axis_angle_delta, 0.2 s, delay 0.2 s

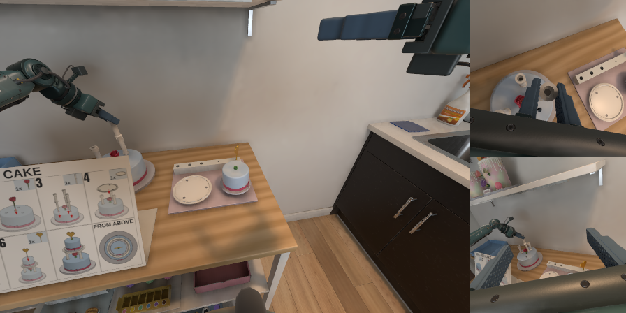R 421 -130 521, 71 70 -7, 70 -71 -4, 110. L 649 462 267, 57 -23 -79, -37 -93 0, 23. Base. Camera 116 6 528, 80 6 -59, 7 -100 0

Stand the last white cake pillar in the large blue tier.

left position: -3.0 0.6 -1.6; gripper: 0.0
base: 0.0 0.0 0.0
